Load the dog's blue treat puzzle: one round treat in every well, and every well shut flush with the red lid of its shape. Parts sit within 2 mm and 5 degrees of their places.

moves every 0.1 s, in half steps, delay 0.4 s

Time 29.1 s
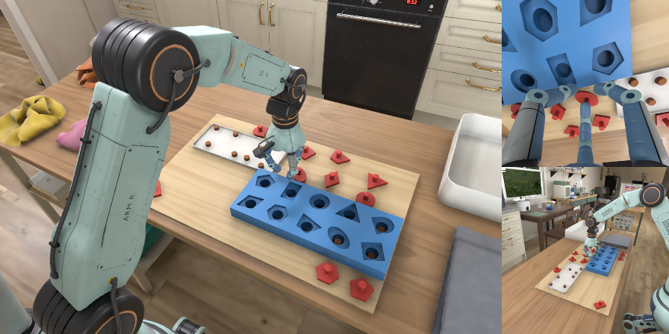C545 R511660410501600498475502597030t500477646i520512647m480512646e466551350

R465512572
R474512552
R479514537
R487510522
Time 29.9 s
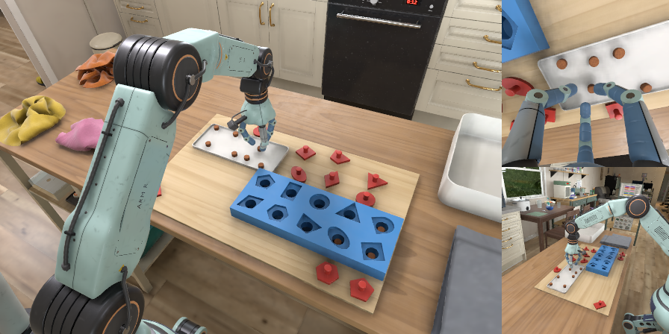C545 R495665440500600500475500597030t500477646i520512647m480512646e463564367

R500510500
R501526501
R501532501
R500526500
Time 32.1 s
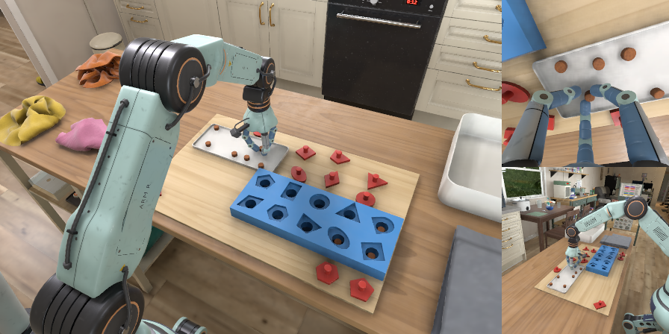C545 R497669437500600501475499597018t500484646i515508646m485509647e465565368

R569484415497468497500
R569484418497466497500
R569488418496466498500
R567490416496466498500
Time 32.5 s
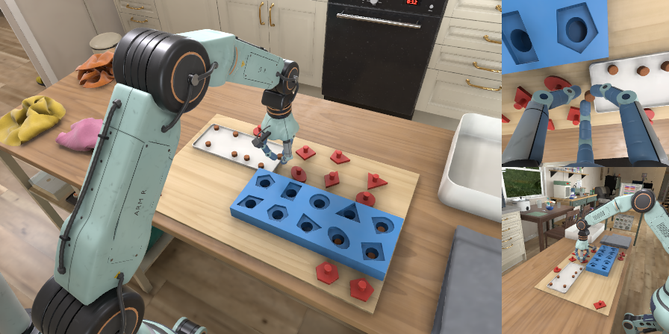C545 R511663421501600501462499592018t500484646i515508646m485508646e468557357

R567494416496466498500
R567498416497466497500
R566502420497468497500
R556506431496474498500
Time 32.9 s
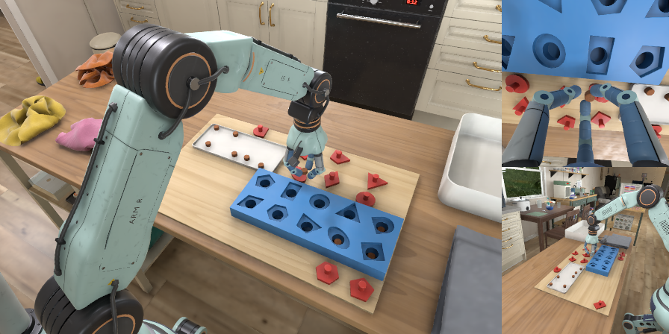C545 R526660402502600501440501580018t500484646i515508646m485508646e472553349

R546512443496478498500
R531520462499484499500
R518522478499490499500
R508514491499494499500
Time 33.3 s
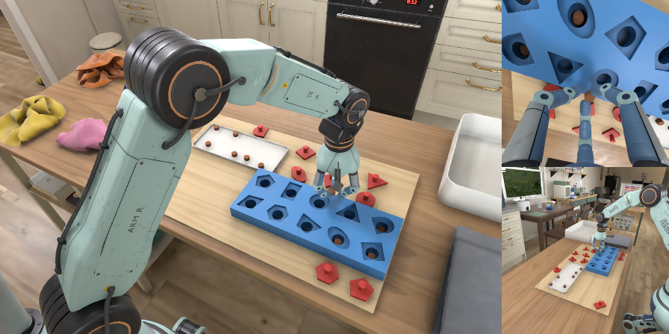C545 R541660384504600500422503562018t500484646i515508646m485508646e477552342

hold
R500500500
hold
hold
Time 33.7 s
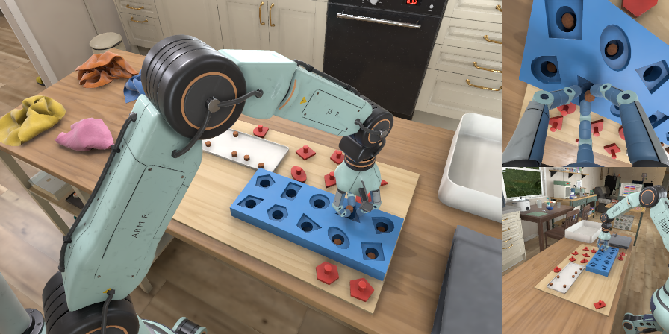C545 R549663375504600499414504552018t500484646i515508646m485508646e481554340

hold
Rt500498500i500501500m499501500
Rt500495500i503502500m497502500
Rt500494500i504503500m495503500
Rt500495500
hold
R497498503500498500500
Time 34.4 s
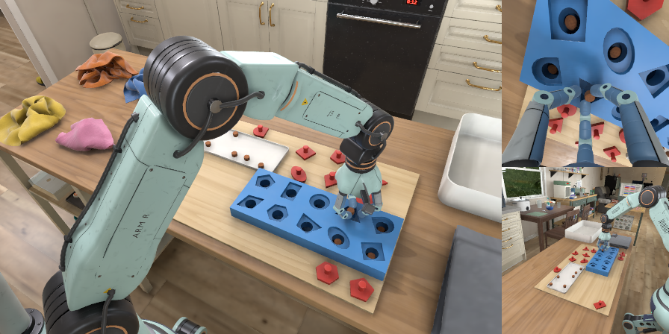C545 R549664375505600498414505551018t500484646i516509646m485509646e481554340

R487490512500492500500
R470484527500486500500
R449482548499476501500
R433486563500468503500
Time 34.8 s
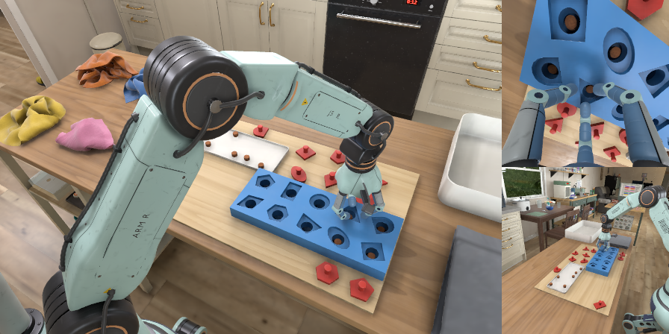C545 R549664375505600498414505551029t500477646i519511646m480511646e481554340

R424492571500462503500
R421494570500458503500
R421498570500458503500
R422498572500458503500
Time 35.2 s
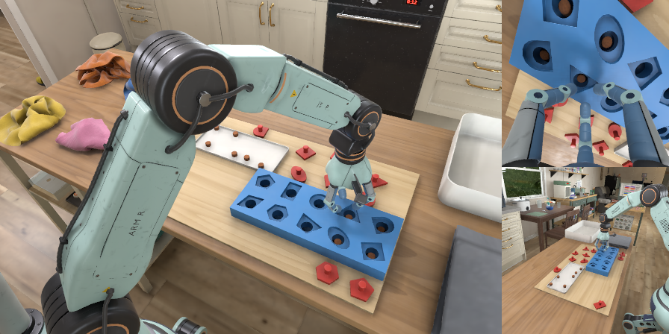C545 R543661380505600499409505541030t500477646i519511646m480511646e477552342

R421500573500456503500
R422502572501456504500
R422504572501458504500
R422504572500458503500
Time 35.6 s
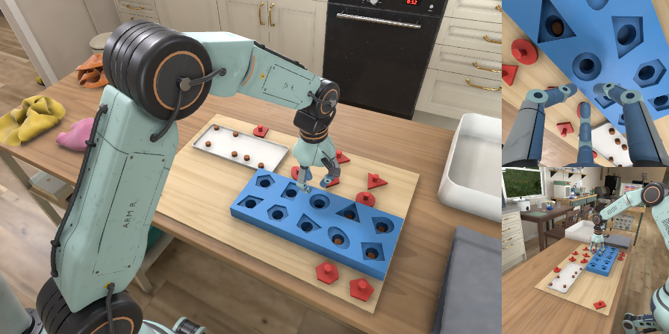C545 R526660396504600499401504512030t500477646i519511646m480511646e470550346

R422506572500456503500
R422506572503458503500
R424508571503460503500
R425510569501462501500
